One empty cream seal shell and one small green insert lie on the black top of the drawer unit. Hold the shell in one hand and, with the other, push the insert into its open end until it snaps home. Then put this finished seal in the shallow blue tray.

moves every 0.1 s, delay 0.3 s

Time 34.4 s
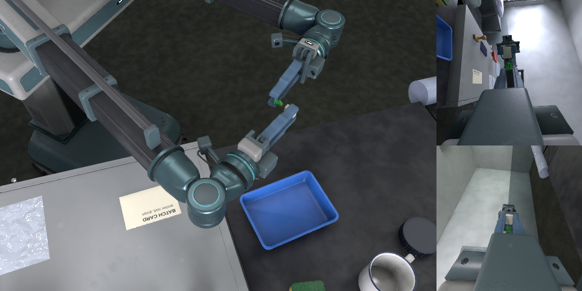C555 R538639369564500577500600500015e481639340 L528639376444500417500400500014e543639443

hold
L499498499
L499498497
L500498496
L502498498
L503498498
L504498497
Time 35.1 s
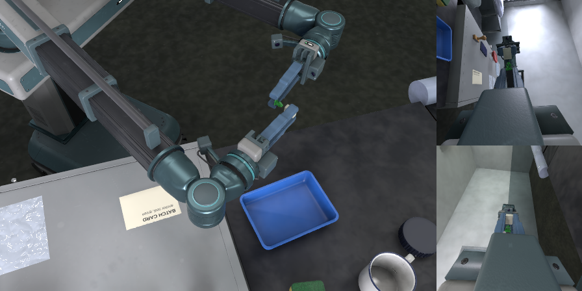C555 R538639369564500577500600500015e481639340 L528639375444500417500400500014e543639441

L504498496
L505498496
L505498496
L506498495
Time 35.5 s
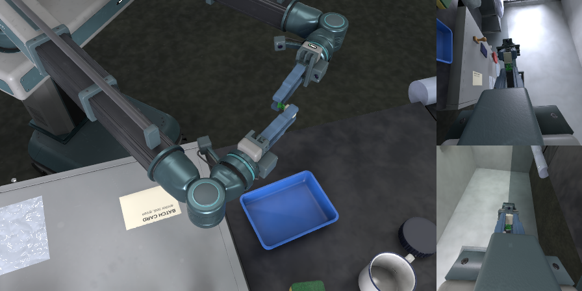C555 R538639369564500577500600500015e481639340 L530639373444500417500400500014e545639440

L508498495
L508498494
R496497505 L506498496
L505498497
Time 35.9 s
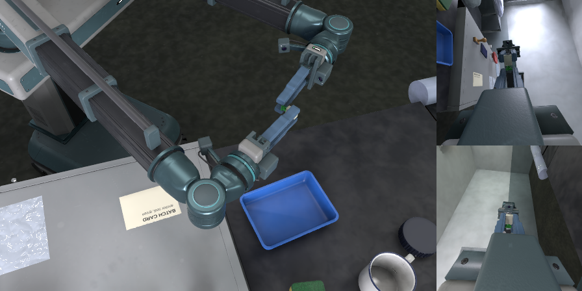C555 R539639368565500576500600500015e481639340 L532639371443500418500400500014e547639438

hold
hold
L502498500
L498498503
L497498504
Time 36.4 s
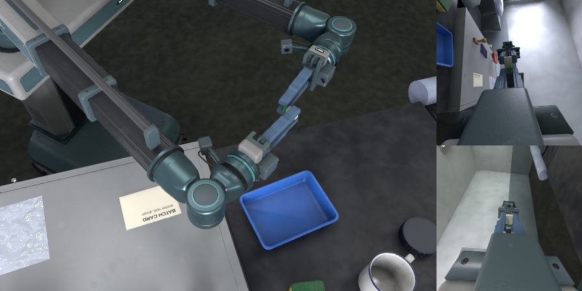C555 R539639368566500575500600500015e481639340 L532639371442500418500400500014e548639437

L497498503500499500514
L498498502500499500509
L499498502
hold
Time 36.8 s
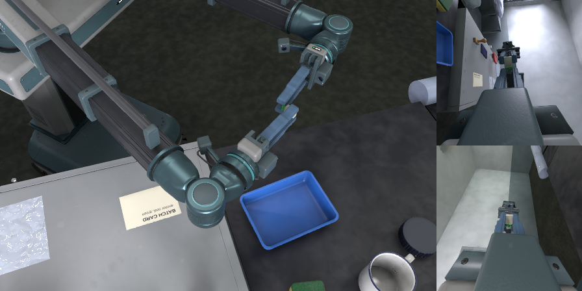C555 R538639369564500576500600500015e481639340 L531639372444500417500400500014e546639439

hold
hold
L498498501500501500500
L495498503500507500500
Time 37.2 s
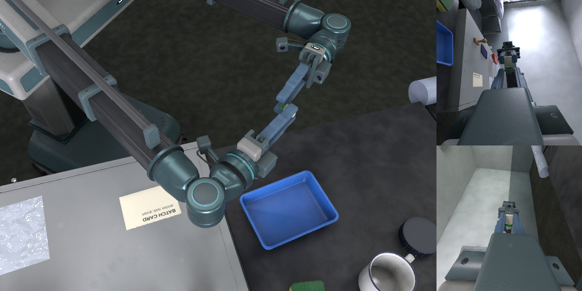C555 R538639369564500577500600500015e481639340 L531639372444500417500400500023e545639439

L493498505500512500500
L495498504500509500500
hold
hold
L499498501500500500477
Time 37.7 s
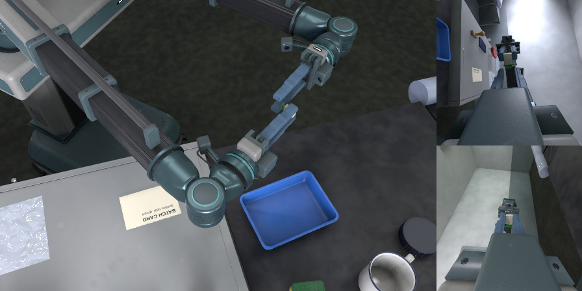C555 R538639369564500577500600500015e481639340 L529639374435500424500400500023e549639436

hold
hold
hold
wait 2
L500498500
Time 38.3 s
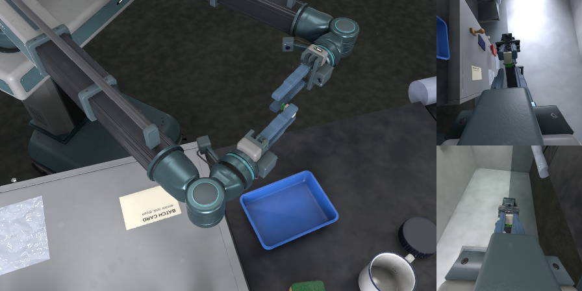C555 R538639369564500577500600500015e481639340 L529639374435500424500400500011e549639436

L503498498
L506498495
L509498492
L511498490
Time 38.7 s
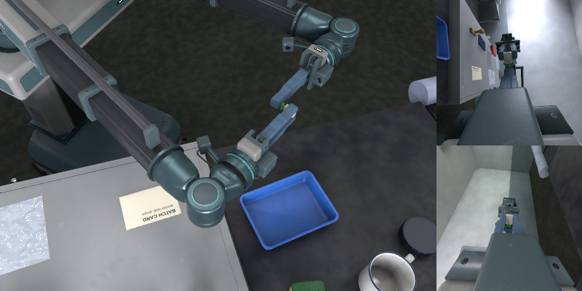C555 R538639369564500577500600500015e481639340 L529639373435500424500400500000e550639436

L514498489
R495498507 L516498488
L517498487
L517498487
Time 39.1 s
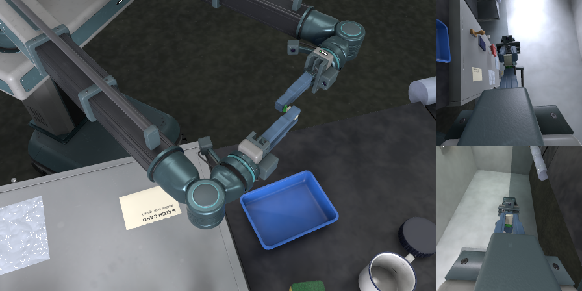C555 R540639367566500575500600500015e481639340 L531639371433500426500400500000e553639432

L514498489
hold
L510498493
hold
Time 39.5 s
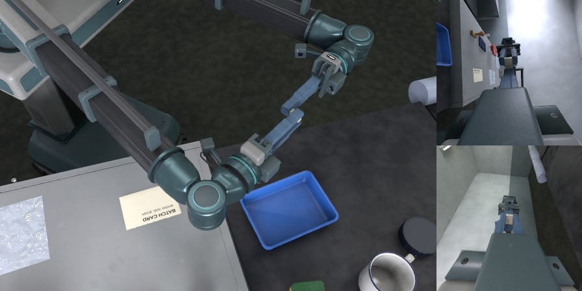C555 R541639367567500574500600500015e481639339 L534639369432500427500400500000e557639430

hold
L511498492
L513498491
L513498491
hold
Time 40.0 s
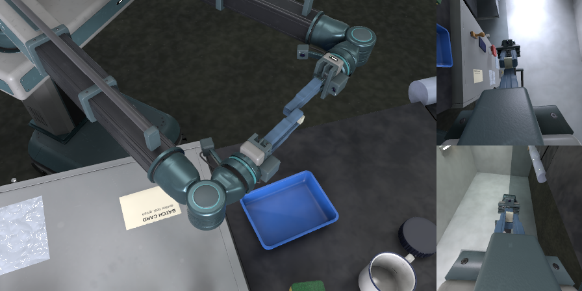C555 R540639367567500574500600500015e481639339 L535639369432500427500400500000e557639429

hold
L499498505
L489498518500494500500
L495498529500493500500
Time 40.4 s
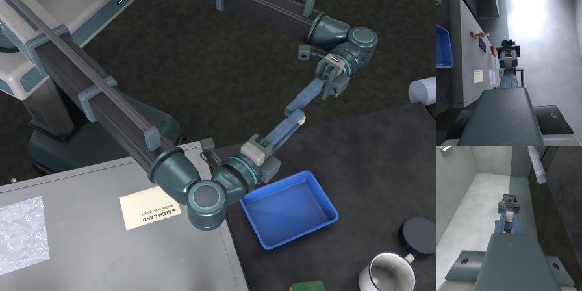C555 R541639366568500573500600500015e481639339 L535639368431500427500400500000e558639429

R498500501498500500500 L507498533500493500530
R501512495492502501500 L514498527500495500500
R502524491485503502500 L514498518500496500500
R503530488482504502500 L508498508
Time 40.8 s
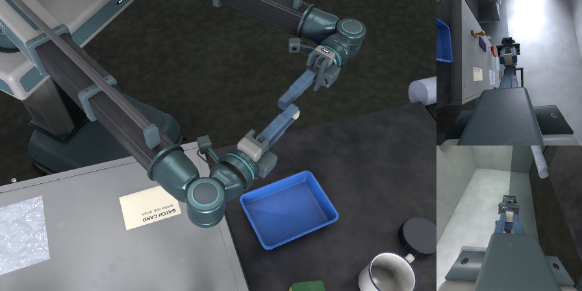C555 R538639369564500576500600499015e481639340 L533639377437500423500400500000e552639442

R502531488481505503500 L502498503
R501531488481505503500 L500498501
R502530489481505503500
R503529490481505504500
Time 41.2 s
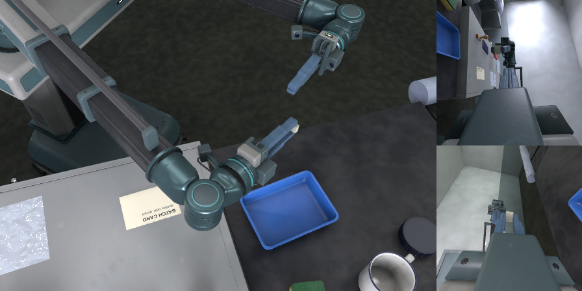C555 R539650365568517571497598479015e480639340 L538639383440500420500400500015e554639447

R502528491481505504500
R501527491481505504500
R501525490482505504500
R502523490482505505500
